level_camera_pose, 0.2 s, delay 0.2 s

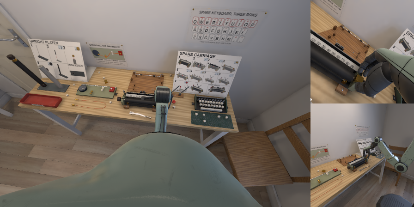R 26 668 454, -2 100 1, 12 -1 99, 29, tips 20 32 149, 31 80 150, 8 81 150, -13 48 79. Base. Camera 758, 0 84 54, 100 0 0
R507667363498600501512499599029t500500500i500500500m500500500r500500500 B500500500

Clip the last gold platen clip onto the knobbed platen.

R507663363498600501512499599029
